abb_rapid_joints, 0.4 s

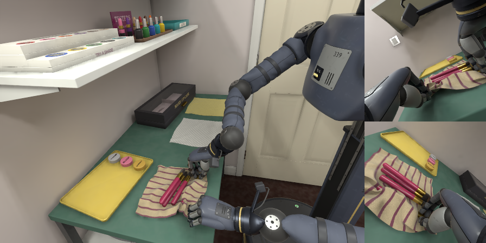R joints 55 -5 -87 72 17 -95 103, 526 90 478, 3 -1 -100, 90 -43 3, 5, tips 15 36 124, 22 55 126, 4 56 125, -13 51 121, -28 53 110. L joints -5 42 -21 100 -25 -4 73, 538 250 488, 58 -31 -75, -77 11 -63, 0, tips 14 -41 125, 21 -46 124, 4 -48 126, -13 -47 122, -27 -49 109. Torso joints 729. Base. Camera 524 623 1021, 8 -86 -50, -100 -6 -6
T_ROB_R: MoveAbsJ [55.4,-5.3,-87.0,72.3,17.4,-94.7,103.3], vmax, fine, tool0;
T_ROB_R: g_MoveTo 4.8;
T_ROB_R: Set_thumb [15.1,35.7,124.0];
T_ROB_R: Set_index [21.6,55.4,125.6];
T_ROB_R: Set_middle [4.2,55.7,124.9];
T_ROB_R: Set_ring [-12.7,50.5,121.4];
T_ROB_R: Set_little [-27.8,52.6,109.7];
T_ROB_L: MoveAbsJ [-5.1,41.9,-20.8,100.1,-25.2,-4.4,73.1], vmax, fine, tool0;
T_ROB_L: g_MoveTo 0.0;
T_ROB_L: Set_thumb [14.1,-40.7,124.9];
T_ROB_L: Set_index [21.4,-46.3,124.2];
T_ROB_L: Set_middle [4.0,-48.3,126.4];
T_ROB_L: Set_ring [-12.9,-47.2,121.6];
T_ROB_L: Set_little [-27.1,-49.2,109.4];
Set_torso [729.4];
Set_base [0.0,0.0,0.0];

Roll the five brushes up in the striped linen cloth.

T_ROB_R: MoveAbsJ [55.4,-5.4,-87.0,72.0,17.5,-94.6,103.3], vmax, fine, tool0;
T_ROB_R: g_MoveTo 0.0;
T_ROB_R: Set_thumb [16.1,42.7,121.9];
T_ROB_R: Set_index [21.1,51.8,124.4];
T_ROB_R: Set_middle [4.2,55.2,124.7];
T_ROB_R: Set_ring [-12.7,50.0,121.4];
T_ROB_R: Set_little [-27.8,52.0,109.7];
T_ROB_L: MoveAbsJ [-5.0,42.0,-20.9,100.0,-25.1,-4.5,73.1], vmax, fine, tool0;
T_ROB_L: Set_thumb [17.8,-66.4,113.6];
T_ROB_L: Set_index [19.2,-34.4,118.6];
T_ROB_L: Set_middle [4.8,-40.1,122.0];
T_ROB_L: Set_little [-27.1,-49.6,109.4];
Set_base [0.0,0.1,0.0];
